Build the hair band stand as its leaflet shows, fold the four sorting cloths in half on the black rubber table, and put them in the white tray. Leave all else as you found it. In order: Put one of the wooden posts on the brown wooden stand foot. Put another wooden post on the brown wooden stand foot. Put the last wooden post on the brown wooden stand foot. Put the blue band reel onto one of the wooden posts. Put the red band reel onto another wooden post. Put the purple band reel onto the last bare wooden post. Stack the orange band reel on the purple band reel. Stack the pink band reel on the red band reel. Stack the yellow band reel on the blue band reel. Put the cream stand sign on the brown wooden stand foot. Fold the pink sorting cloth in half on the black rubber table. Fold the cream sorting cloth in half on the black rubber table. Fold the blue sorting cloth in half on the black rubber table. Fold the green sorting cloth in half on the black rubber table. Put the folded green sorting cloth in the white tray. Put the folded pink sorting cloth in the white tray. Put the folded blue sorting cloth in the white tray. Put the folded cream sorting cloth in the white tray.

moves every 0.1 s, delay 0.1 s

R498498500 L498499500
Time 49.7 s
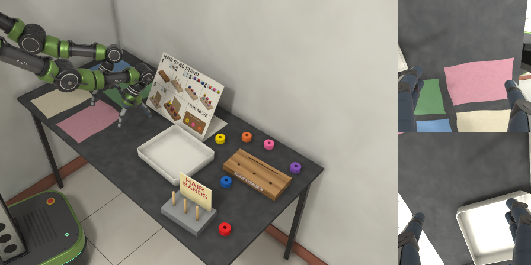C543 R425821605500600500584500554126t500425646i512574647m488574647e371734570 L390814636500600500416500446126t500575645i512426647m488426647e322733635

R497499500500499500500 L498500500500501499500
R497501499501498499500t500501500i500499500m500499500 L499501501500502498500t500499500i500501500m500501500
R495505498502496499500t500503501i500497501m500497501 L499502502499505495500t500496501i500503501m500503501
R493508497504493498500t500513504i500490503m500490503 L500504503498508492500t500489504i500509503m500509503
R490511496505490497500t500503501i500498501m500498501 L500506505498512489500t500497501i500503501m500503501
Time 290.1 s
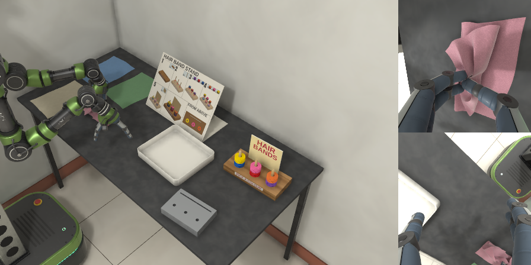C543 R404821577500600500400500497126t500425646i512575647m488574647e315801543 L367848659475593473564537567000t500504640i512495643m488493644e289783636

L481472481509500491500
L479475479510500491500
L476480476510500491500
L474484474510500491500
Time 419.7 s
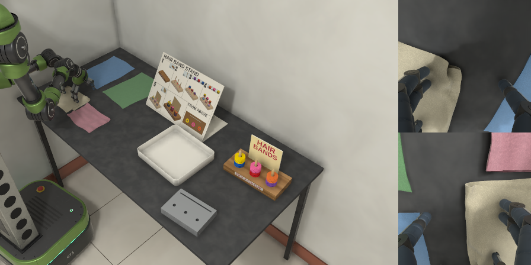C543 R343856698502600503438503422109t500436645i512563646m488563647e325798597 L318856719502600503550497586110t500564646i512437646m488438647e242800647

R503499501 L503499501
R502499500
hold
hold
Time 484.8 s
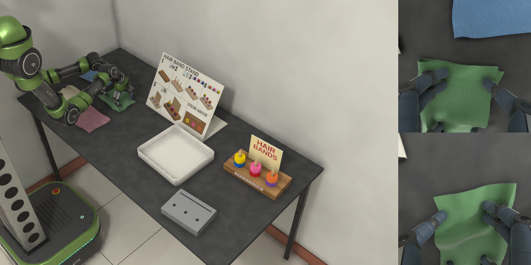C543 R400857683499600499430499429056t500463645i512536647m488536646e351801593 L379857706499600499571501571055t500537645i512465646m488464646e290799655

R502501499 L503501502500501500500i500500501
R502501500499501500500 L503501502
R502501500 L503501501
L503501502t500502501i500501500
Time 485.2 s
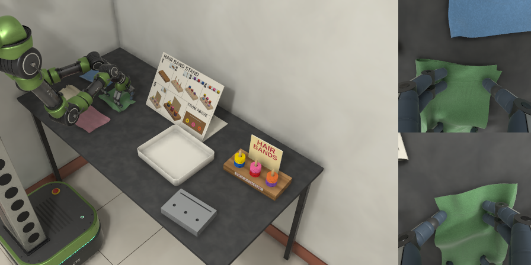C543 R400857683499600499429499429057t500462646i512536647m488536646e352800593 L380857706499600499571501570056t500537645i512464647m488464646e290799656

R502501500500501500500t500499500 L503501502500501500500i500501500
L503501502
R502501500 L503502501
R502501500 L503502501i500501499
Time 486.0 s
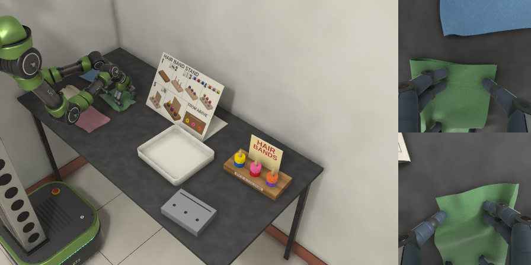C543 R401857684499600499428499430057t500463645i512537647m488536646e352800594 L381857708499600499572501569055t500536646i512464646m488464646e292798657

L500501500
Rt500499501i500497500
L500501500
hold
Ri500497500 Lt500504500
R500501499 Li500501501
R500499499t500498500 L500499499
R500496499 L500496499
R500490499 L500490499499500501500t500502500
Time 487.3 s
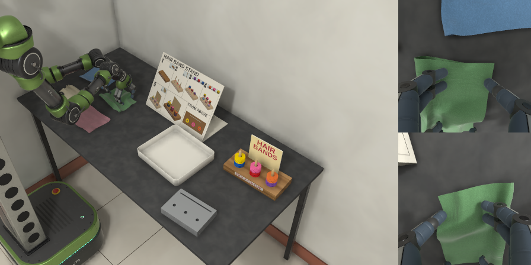C543 R402854684499600499428498431055t500462645i512534647m488536646e352800594 L382853708499600498572502569056t500539645i512466647m488465646e292798657

R488489488499499500500t500509499i500492499m500493499 L487490485t500499500i500502500m500502500
R485493485499498500500t500505500i500496500m500495500 L484494482500498501500t500493499i500506499m500506499
R483495482500498500500t500504500i500497500m500497500 L483495481t500497500i500502500m500502500
R482495481500498500500t500510498i500493499m500492499 L481496480500498501500t500492499i500506499m500506499
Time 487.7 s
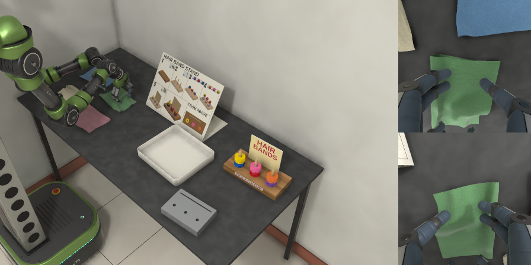C543 R399850681499600498428498430043t500469645i512529646m488530646e350801591 L378850704499600498572502570043t500532645i512472646m488471646e289800654

R481496480500498500500t500504500i500495500m500496500 L481495479500498500500t500497501i500503501m500503501
R481496481500497500500t500504500m500496500 L481496479500498500500
R482496482t500502502i500497501m500497501 L482496479500498500500t500497501i500502501m500503501
R485497485t500503501m500496501 L485497483500498500500t500497500i500503500m500503500
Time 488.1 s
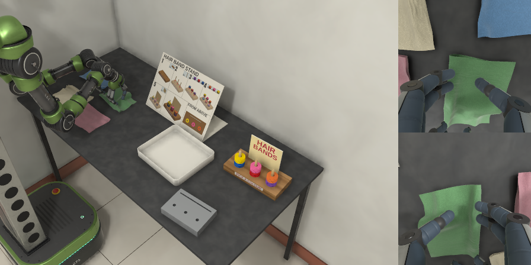C543 R393848675499600499430498429033t500475645i512524646m488525646e347804584 L373848698498600498570502571032t500525645i512477646m488476646e283802651

R489497489t500504499i500496499m500497499 L488498487t500490497i500508498m500508498
R493499493t500501500i500499500m500498500 Lt500497499i500503499m500503499
R496499497500499500500 Lt500501501i500499500m500500501
R498500498 Lm500497501
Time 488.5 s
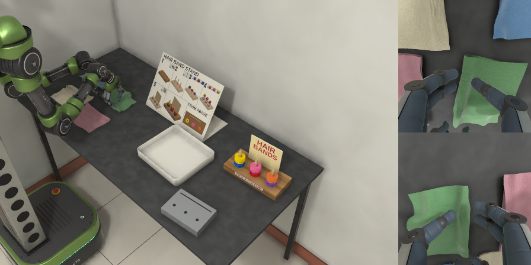C543 R389848671499600499431498428026t500478645i512521646m488522646e345805580 L369848693498600499569502573019t500518644i512482646m488481645e279804648

Li500497501
hold
hold
R500502499501501499500 L499502500501501499500
R500506499503502498500 L500505500503502497500
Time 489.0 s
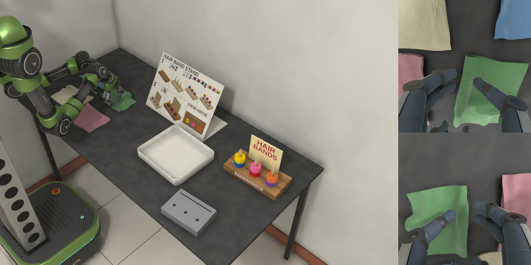C543 R389848671499600499432498427028t500477646i512522647m488522647e345805580 L368848693498600498569502573026t500522646i512479646m488478647e278804648

R500511499505503495500 L500511500505503495500
R499514499506504494500 L501514500506505493500
R499514500506504494500 L501515500506505493500
R499514499505503495500 L501514500505504494500
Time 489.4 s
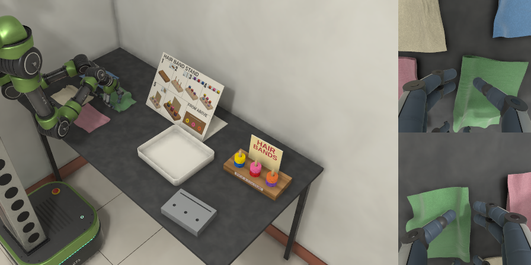C543 R389851671503600503429505429028t500477646i512522647m488522647e343805577 L369851693503600503571495570026t500522646i512479647m488478647e276804647

R500512500504502496500 L500513500
R500511500 L500511500502501498500
R500509500 L500509500
R499507499 L499507500
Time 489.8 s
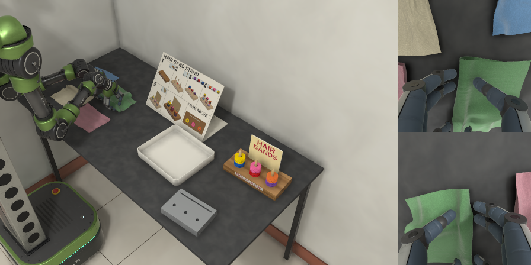C543 R389855671508599507428510431028t500477646i512522647m488522647e342806574 L369855694507600507573490568026t500522646i512479647m488478647e273805645

hold
hold
hold
hold
hold
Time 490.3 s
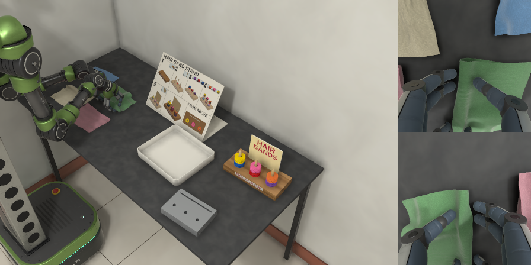C543 R389857671508599507428511431028t500477646i512522647m488522647e342806574 L369857694508599507573490568026t500522646i512479647m488478647e272805645

R500500500t500501500 Lt500499500
R500500500499500501500t500505498i500496499m500497499 L500499500t500496498i500503499m500503499
R501500501t500503500i500496500m500497500 L501499500500500501500t500497500i500503500m500503500
Rt500504499i500497499m500497499 L501499501499500501500t500496499i500503499m500503499
R501499501499500501500t500509497i500493498m500493498 L501500501t500492497i500506498m500506498
Rt500503500i500496500m500496500 L501500501499500501500t500497501i500504501m500504501
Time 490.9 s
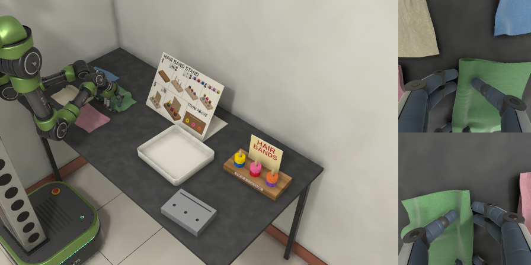C543 R389857671507600506428509431021t500481645i512519646m488519646e342806575 L369857694507600507573491568021t500519645i512481646m488481646e273805645

R501499501 L501499501
R501500501499500501500t500499501i500500501m500501501 L501499501t500500502i500502501m500502501
Rt500508497i500494498m500494498 L501499501499500501500t500497499i500503499m500503499
Rt500516493i500488495m500488495 Lt500488495i500509496m500509496
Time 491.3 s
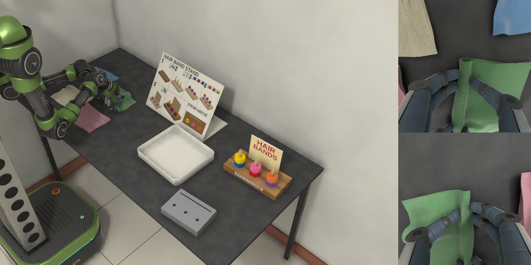C543 R390857671506600506428508431014t500484645i512515646m488516646e342805576 L370857694506600506573492568014t500516646i512485647m488485647e274805646

R501499500t500516493i500487495m500487495 L501500501t500482492i500514495m500514495
R501499501499500501500t500511495 L500500501499500501500t500484492i500513495m500513495
Rt500508497i500493498m500493498 L501499501t500490495
Li500509497m500508497
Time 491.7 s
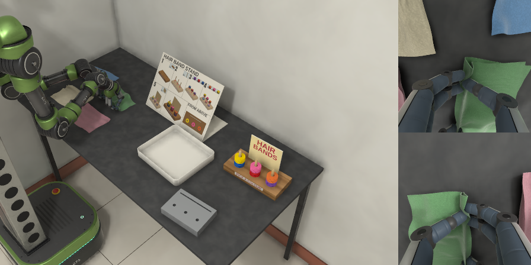C543 R390857672505600505428507431000t500495640i512507643m488508643e343805577 L370857695505600505573493568000t500505641i512492644m488493644e275805647

R501500500499500501500 L501499501499500501500
Rt500509496i500492497m500492497
Lt500490496m500509497
L500500500i500509496
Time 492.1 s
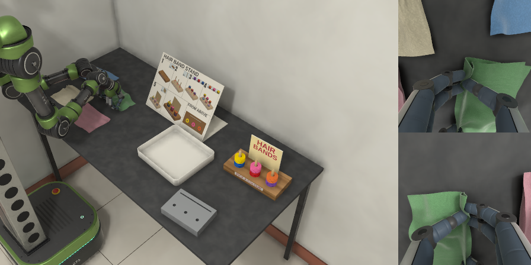C543 R391857672504600504428505431000t500495641i512507644m488508644e343805578 L371857695504600504573495568000t500505641i512493644m488493644e276804647

Ri500491497m500491497
Lt500489495i500510496
Rt500510496 Lm500510496
Ri500491496
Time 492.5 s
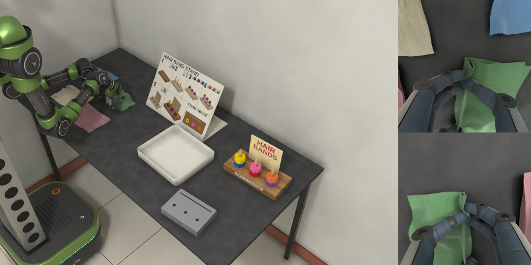C543 R391857672504600504428505431000t500495641i512507644m488507644e344805578 L371857695504600503573495568000t500505642i512493645m488493645e277804647

Rt500511495m500491496 Lt500489494i500511495
Ri500490496m500490496
R500498500 L499498499
R500496500 L499496499
R500491500 L499492500
R499486499t500512494 L500486500
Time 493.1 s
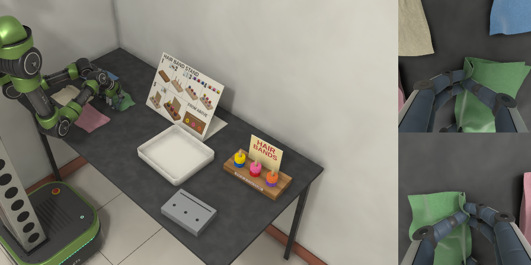C543 R391857672504600504428505431000t500495642i512507645m488507645e344805578 L371857695504600503573495568000t500505642i512493645m488493645e276804647

R500480500 L500480500
R500475500 L500475500
R502471502500499500500 L500472501
R503467503 L501468503500499500500
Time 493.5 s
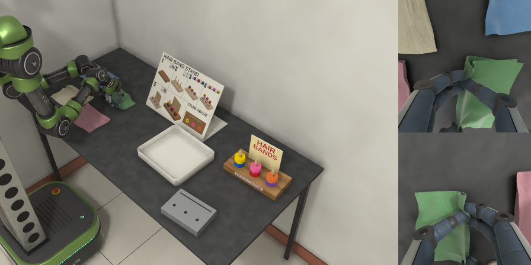C543 R391852672504600504428505431000t500495642i512507645m488507645e344805578 L371852695504600503573495568000t500505642i512493645m488493645e277804647

R505464505 L502465504500498500500
R506461505500499500500 L503462504
R507460506500498500500 L504459505500498500500
R507458506 L504458505500498500500
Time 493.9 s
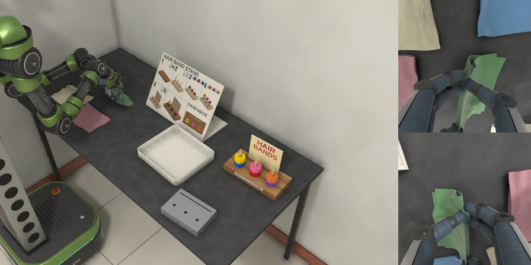C543 R392841674504600504428505430000t500495642i512507645m488507645e345804581 L372841696504600503572495569000t500505642i512493645m488493645e279803649

R507458506500498500500 L504458505500497500500
R507458506 L504458505
R508459507500499500500 L504459506500498501500
R509458509500499500500 L505459507500498501500
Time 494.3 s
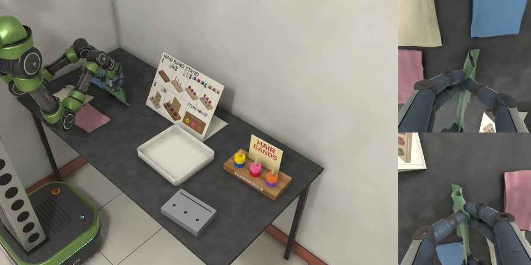C543 R395828676504600504430505429000t500495642i512507645m488507645e348803587 L373828698504600503570495571000t500505642i512493645m488493645e284802651

R510459510500498500500 L506459508
R510459510 L507459509500498500500
R509464509 L507463508
R507471507500499500500 L505471506
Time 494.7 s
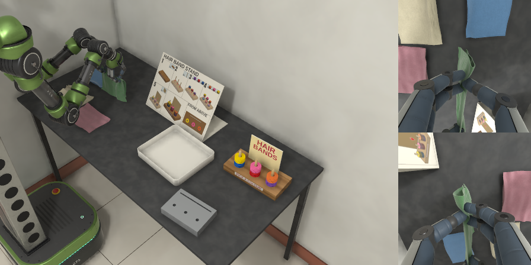C543 R398816679504600504431505428000t500495642i512507645m488507645e352800594 L376816701504600503569495572000t500505642i512493645m488493645e291799654

R504481504 L503481504
R502489502 L501489502
hold
hold
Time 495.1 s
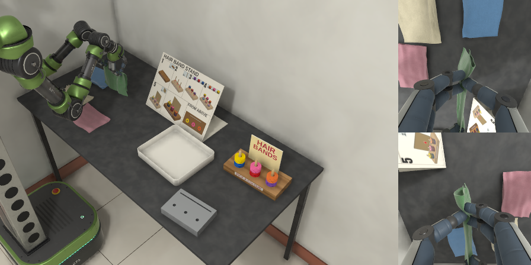C543 R399808681503600504431505427000t500495642i512507645m488507645e354798599 L377809702504600503569495573000t500505642i512493645m488493645e295797656

hold
hold
hold
hold
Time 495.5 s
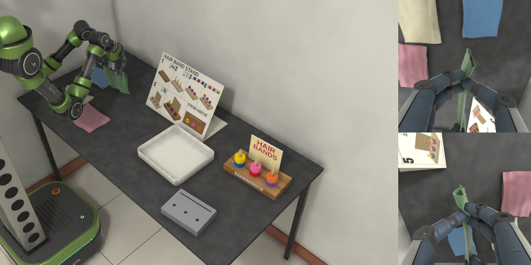C543 R400808681503600504432505427000t500495642i512507645m488507645e354798599 L377808702504600503569495573000t500505642i512493645m488493645e295797656

hold
hold
hold
hold
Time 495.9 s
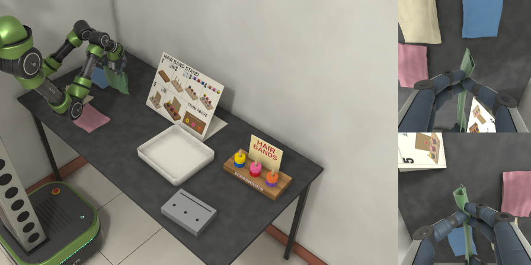C543 R400808681503600504432505427000t500495642i512507645m488507645e354798599 L377808702504600503569495573000t500505642i512493645m488493645e295797656

hold
hold
hold
hold
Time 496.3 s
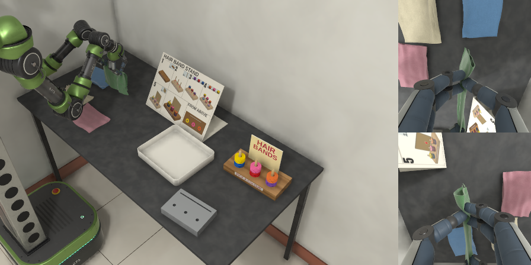C543 R400808681503600504432505427000t500495642i512507645m488507645e354798599 L377808702504600503569495573000t500505642i512493645m488493645e295797656

hold
hold
hold
hold
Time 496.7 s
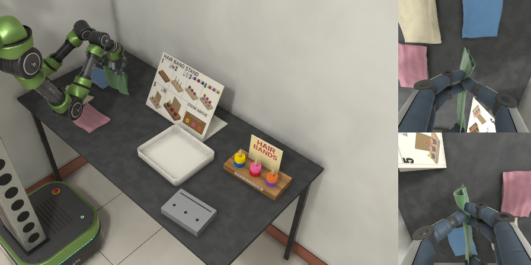C543 R400808681503600504432505427000t500495642i512507645m488507645e354798599 L377808702504600503569495573000t500505642i512493645m488493645e295797656

hold
hold
hold
hold
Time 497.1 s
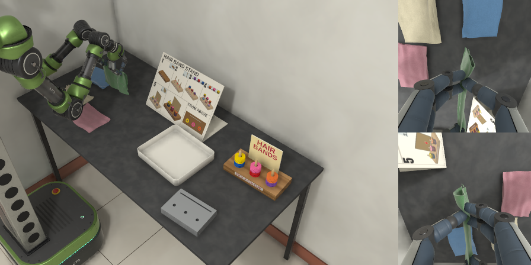C543 R400808681503600504432505427000t500495642i512507645m488507645e354798599 L377808702504600503569495573000t500505642i512493645m488493645e295797656

hold
hold
hold
hold
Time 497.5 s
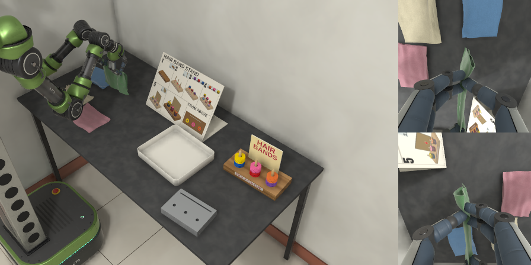C543 R400808681503600504432505427000t500495642i512507645m488507645e354798599 L377808702504600503569495573000t500505642i512493645m488493645e295797656

hold
B500498500
B500493500
B500485500
B500476500
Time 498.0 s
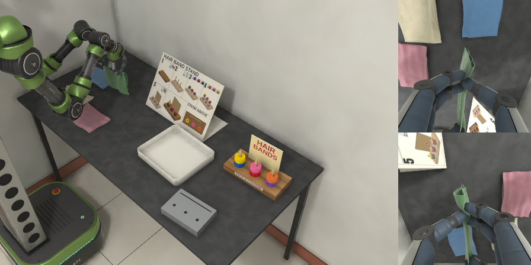C543 R400808681504600504432505427000t500495642i512507645m488507645e355798599 L378808702504600503569495573000t500505642i512493645m488493645e296797656

B500468500
R503500496 B500462500
B500456500
B500450500
